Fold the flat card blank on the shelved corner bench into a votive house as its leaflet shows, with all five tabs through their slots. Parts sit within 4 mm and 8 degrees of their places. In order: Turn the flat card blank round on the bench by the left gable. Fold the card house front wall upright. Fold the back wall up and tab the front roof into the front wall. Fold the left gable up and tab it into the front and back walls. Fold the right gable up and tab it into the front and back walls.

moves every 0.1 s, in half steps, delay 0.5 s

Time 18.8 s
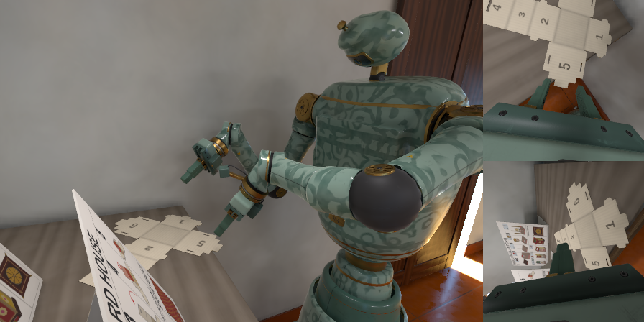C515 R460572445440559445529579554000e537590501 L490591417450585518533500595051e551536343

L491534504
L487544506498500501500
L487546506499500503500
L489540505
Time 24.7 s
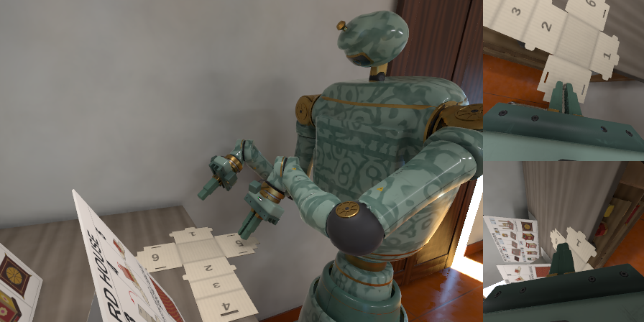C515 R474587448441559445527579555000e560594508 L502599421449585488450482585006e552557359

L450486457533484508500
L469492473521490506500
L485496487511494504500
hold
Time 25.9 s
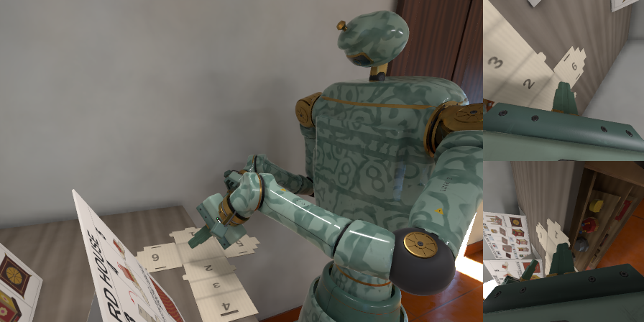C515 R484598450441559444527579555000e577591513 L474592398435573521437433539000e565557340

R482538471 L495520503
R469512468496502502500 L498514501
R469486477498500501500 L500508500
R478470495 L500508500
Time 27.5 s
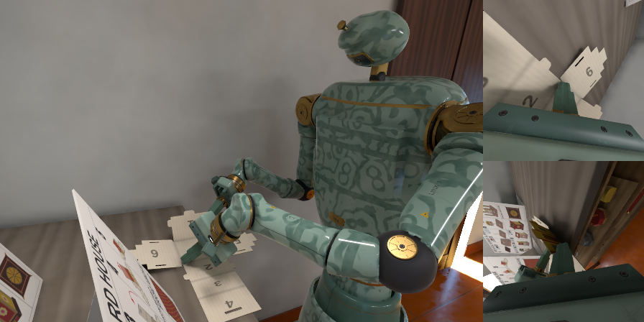C515 R479599437450559437524580556000e564593507 L469604400434573520438433540000e564562346

R518520454509476500500e479498479
R515530462506480499500e489498486
R511534472502484499500e497500493
R508532480502488499500
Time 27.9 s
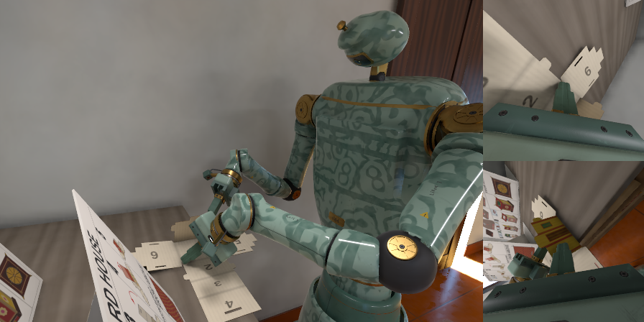C515 R480595428463568436512572569000e550593504 L469604400434573520438433540000e564562346

R505522491
R503512496500498500500
R500502500
R500492504500502500500
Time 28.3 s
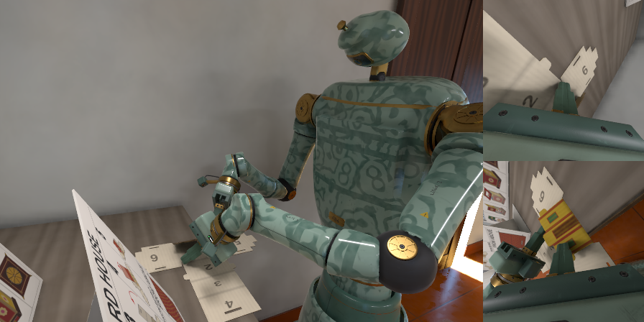C515 R484600419474572435501567574000e544592500 L469604400434573520438433540000e564562346

R494474514498508501500
R489460528496514500500 L504506498
R484460541493522499500e512502512 L505496497
R481470552491528500500e527504514 L512484497
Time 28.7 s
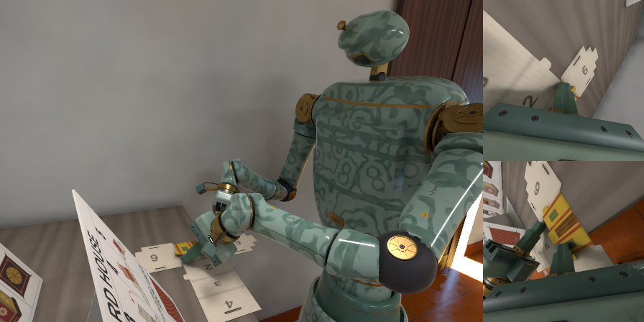C515 R484604417477572434498567574000e545593500 L469604400434573520438433540000e564562346

R480484554488530499500e539504517 L519462493500498500500
R477496549486530498500 L528446489502494504530
R459504529492520497500 L540454481503484512500
R436506506501510493500 L550472471505474520500
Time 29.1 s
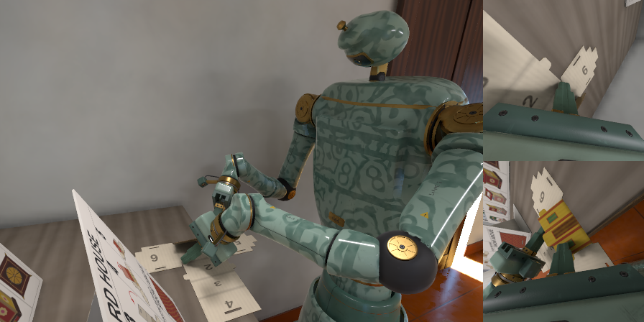C515 R483598421472570435503569573000e544592501 L469604400434573520438433540000e564562346

R416504487506500488500e410484470 L557486461508466525500
R407502478509492487500e392472461 L561494457509460531500
R414498473511484490500e390462462 L566496457509456533500
R427494469510476493500e400456464 L568494456509456533500
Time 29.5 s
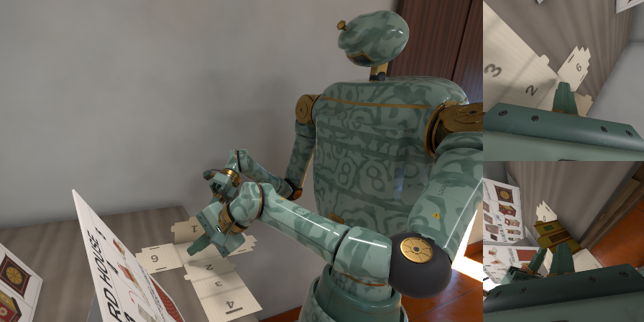C515 R478595432459565436519575564000e551593505 L474596397432571518438431538012e566560342

R448492461507464497500 L569494455508456534500
R468490453507454501500 L568496456507456537500
R480488450506448504500 L565498464502462541500
R484488452504446505500 L558498474498470546500
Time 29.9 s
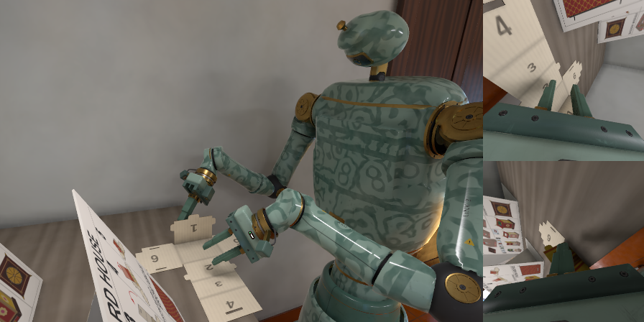C515 R459596429466571438524570568000e535590500 L487593389417556503446418518030e582569338

R487492451503448505500 L552502484493476546500e558520528
R490496452503454505500 L544502490490480543500e539516526
R496500460502468504500 L533500495492486533500
R502502472501484502500 L519500498495492518500
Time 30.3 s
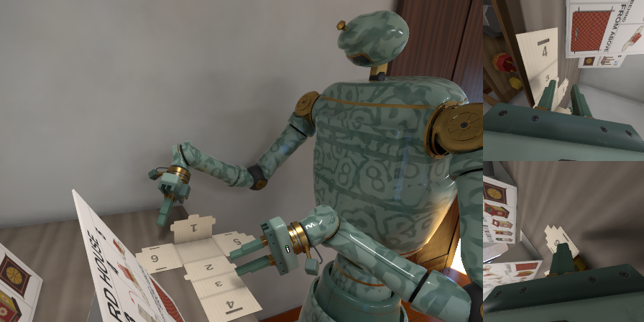C515 R449595420485575436504565576000e516580492 L501592380409534478465406498030e603580342

R505502487501494502500 L509500500
L503500501499500503500
hold
R500500500500500500500
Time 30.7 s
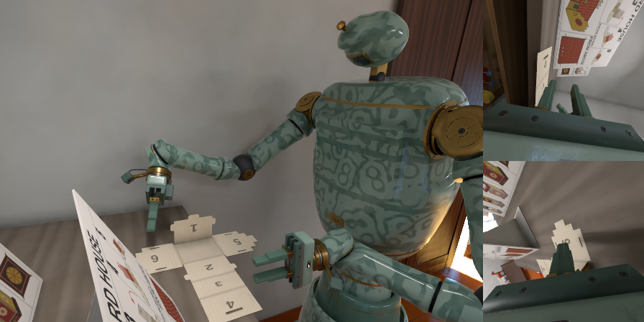C515 R446594409507577436475563573000e504568482 L511593377408503462496400500030e615585348

hold
hold
R502508495500498500500 L501510502500498500500
R502518490 L501524502500494500500
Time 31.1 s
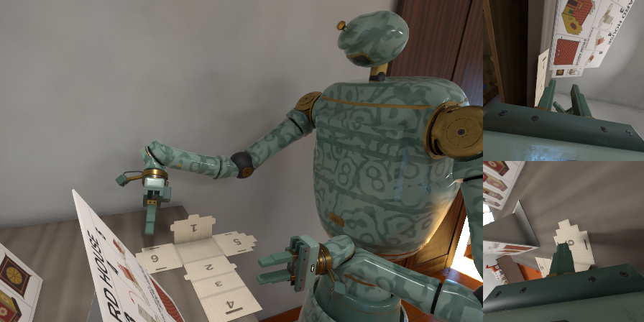C515 R447594407509577437471563573000e502565479 L513593377408498460502400501030e617586350

R500532482500494500500 L499542503502492499500
R500538478498492501500 L499552503502492499500
R499536480 L493548499502492499500
R501530488500498500500 L486534494
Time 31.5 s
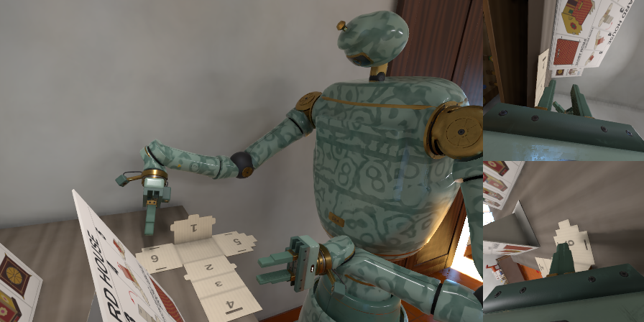C515 R447595407509577437471563572000e502565479 L513593376408498460502400502030e617586350

R501520493 L480518492
R501514497 L480508492
R500508500 L485502492
R500506500 L491500495
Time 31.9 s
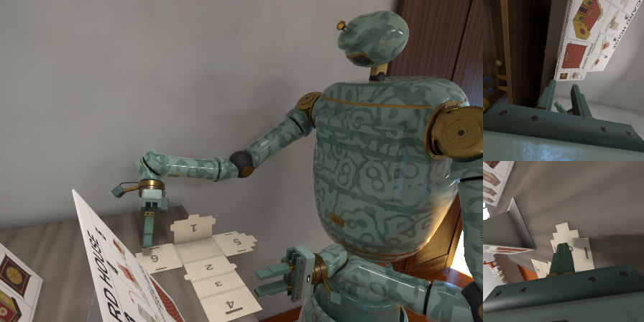C515 R447602403512577437468563571000e502563475 L513602377411498455501400501030e617588355

R500506500500500500500 L496500497
hold
hold
L500500500500500500470
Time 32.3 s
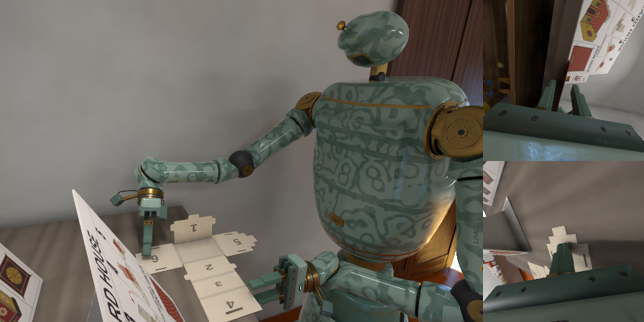C515 R447606401513577437468563571000e502563473 L508606375411498454501400501030e614589357

hold
hold
hold
hold
hold
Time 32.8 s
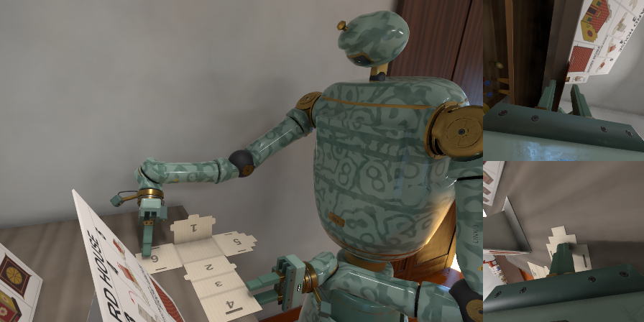C515 R447606401513576437468563570000e502562473 L508606375411499454501400500030e613589357

L498494501494500496500
R500506500 L499486503485500492500
R502508499 L499476503473500486500e489494487
L497468504462500481500e486492485
L496464506456500477500e486492485
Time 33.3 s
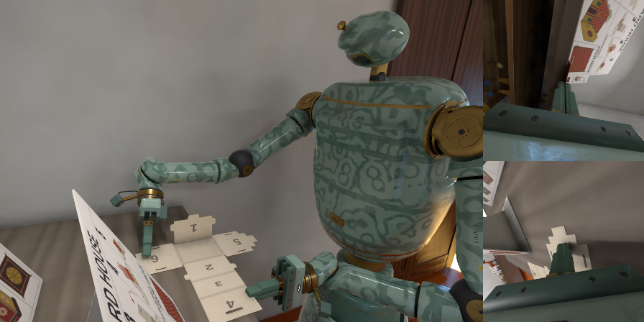C515 R447606401513576437468563570000e502562473 L508606375411499454501400501000e613589357

L494460510453500476500
L493458512450500475500
L489456514450500475500
L488458517450500475500
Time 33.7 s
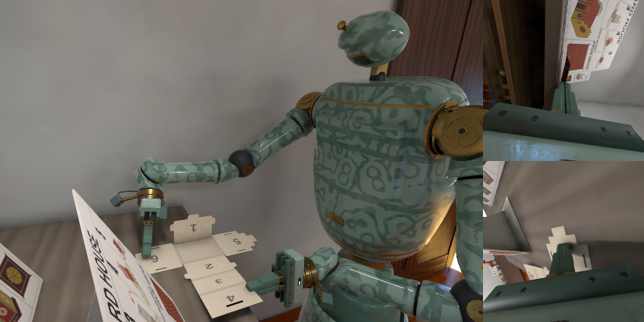C515 R447606401513576437468564570000e502562473 L508602375411499454493401515000e612589356

L487458520450500475500
L486460522450500475500e462494496
L485462525450500475500
L484466526450500475500
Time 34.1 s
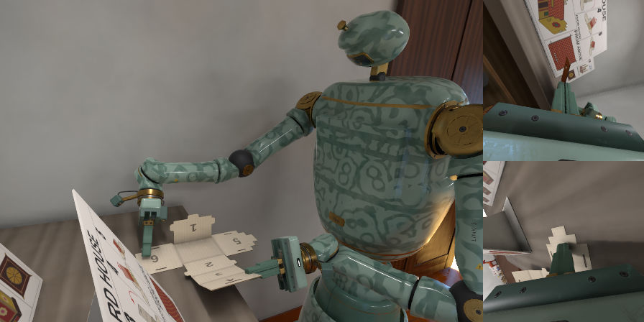C515 R447606401513576437468564570000e502562473 L507594377412499453476416548000e609587353

L483468528451500477500
L484470530451500477500
L482472531450500475500
L481476534450500475500
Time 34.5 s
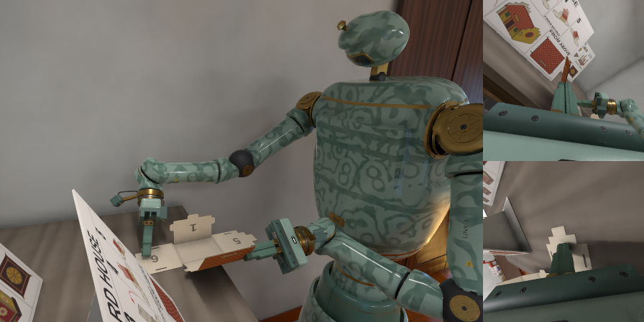C515 R447606401512576437468564570000e502562473 L505585382411499453462444574000e603586353

L479478535453500476500e452488516
L480480536450500475500
L478484537450500475500
L479488539450502475500
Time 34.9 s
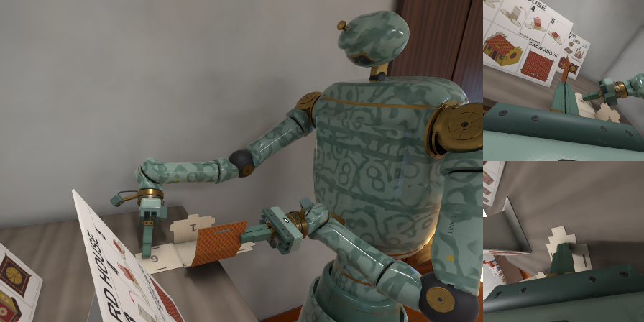C515 R447606401512576437468564570000e502562473 L501579388412499453454482587000e594586355

L479492539452502474500
L479494539453500476500
L479498539451500477500
L479502539450500475500
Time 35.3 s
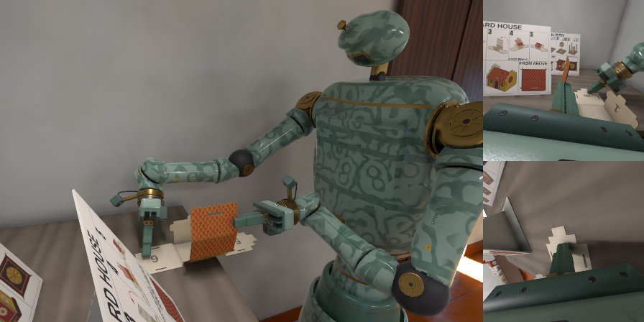C515 R447606401512576437468564570000e502562473 L497574396412499453454523586000e585584359

L478504537452500474500
L480508536452502474500e461480525
L480510536450502475500
L481514534450502475500
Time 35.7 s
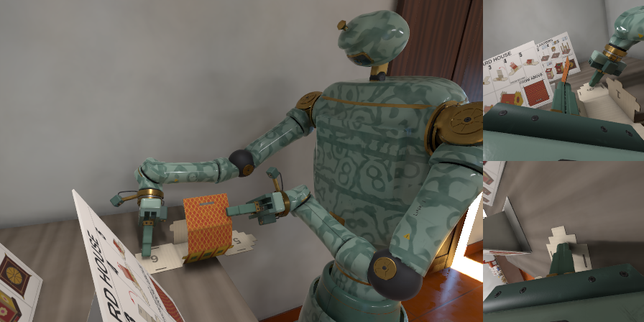C515 R447606401512576437468564570000e502562473 L493573404412499453462560571000e576581365

R503510501 L483516533452500474500
L483518528453500476500
L485520525453500476500
L488520521455502475500
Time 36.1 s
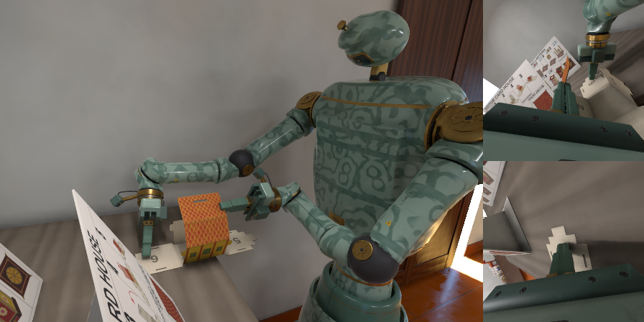C515 R447606401512576437468564570000e502562473 L488574413412499453476587543000e568578371

L491518518458500478500
L493514512468500484500
L495510507480500490500
hold
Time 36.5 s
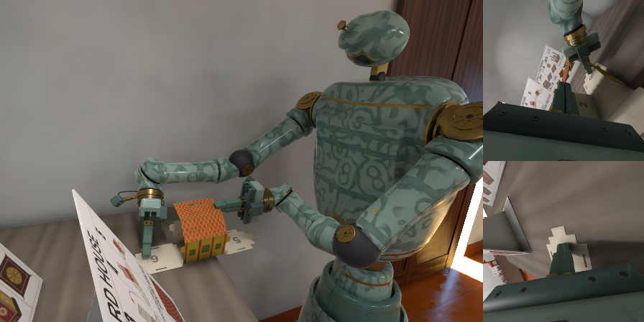C515 R447606401512576436468564570000e502562473 L485578419412498453494599509001e562575378

hold
L497500499500500500500
hold
hold
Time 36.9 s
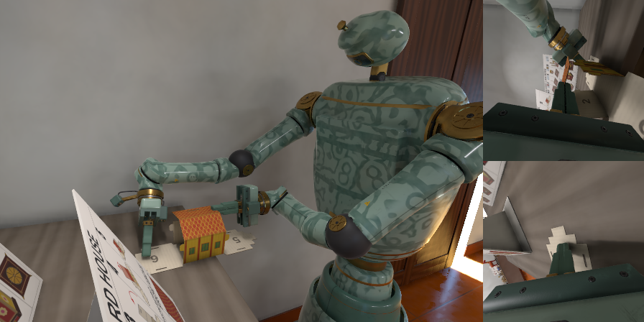C515 R447606401512576436468564570000e502562473 L483581423412498453508598482001e559572382

L498502501495500498500
L495502504491500495500
L495504507486500494500
L495504509482502491500
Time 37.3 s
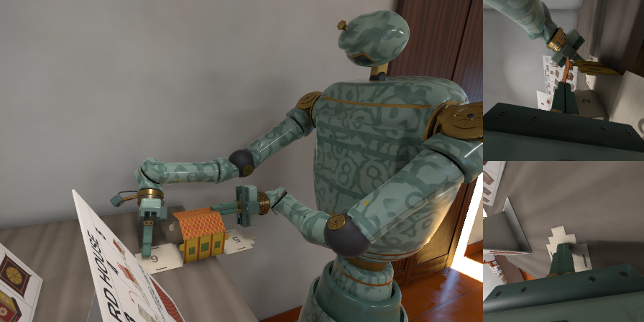C515 R447606401512576436468564570000e502562473 L483581423412499453509597480001e559572382

L496504506480502492500
L498504501483500493500
L499502498485500492500
L500500496485500492500
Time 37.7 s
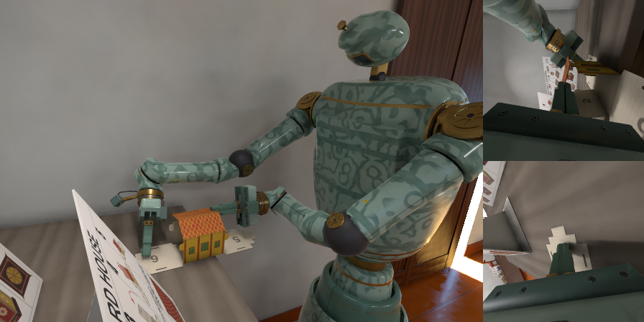C515 R447606401512576436468564570000e502562473 L482582424411499454512596476001e558571383

L502500495483500493500
L502498495483500493500
L500498496488500494500
L498500496492500497500
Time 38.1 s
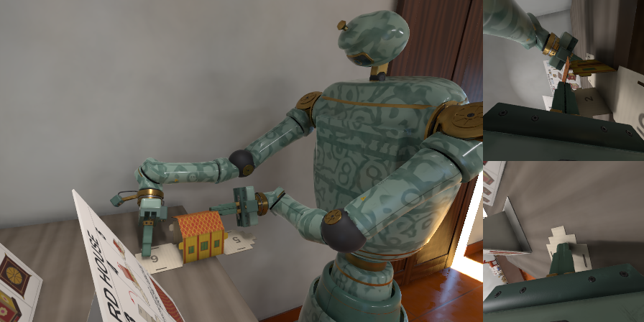C515 R447606401512576436468564570000e502562473 L482583425411499454518591464001e557570384

L499500498
hold
hold
L499500498497500499500
